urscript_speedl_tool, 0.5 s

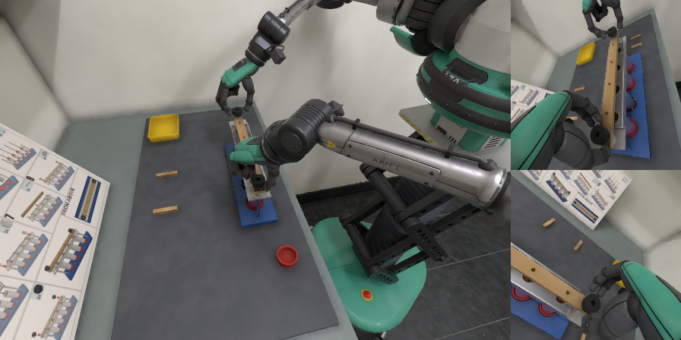R -53 388 633, 0 100 -1, -97 0 -23, 36, tips 15 21 124, 24 73 125, 6 72 125, -10 41 66, -21 40 59. L 4 390 360, -1 100 0, 68 1 -73, 38, tips 15 -20 124, 24 -73 125, 6 -73 125, -10 -41 65, -21 -40 59. Base. Camera 551, 0 71 70, 100 0 0

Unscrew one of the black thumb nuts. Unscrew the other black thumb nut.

speedl(in_tool([0.001, 0.001, 0.000, 0.00, -0.01, 1.79]), a=5) # right
rq_move(158) # right
set_thumb([0.000, 0.000, 0.000]) # right
set_index([0.000, 0.000, 0.000]) # right
set_middle([0.000, 0.000, 0.000]) # right
set_ring([0.000, -0.002, 0.001]) # right
set_little([0.000, -0.001, 0.002]) # right
speedl(in_tool([0.000, -0.001, -0.002, 0.01, 0.00, 1.79]), a=5) # left
rq_move(155) # left
set_thumb([0.000, 0.000, 0.000]) # left
set_index([0.000, 0.000, 0.000]) # left
set_middle([0.000, 0.000, 0.000]) # left
set_ring([0.000, 0.002, 0.001]) # left
set_little([0.000, 0.002, 0.002]) # left
set_base([0.000, 0.000, 0.000])
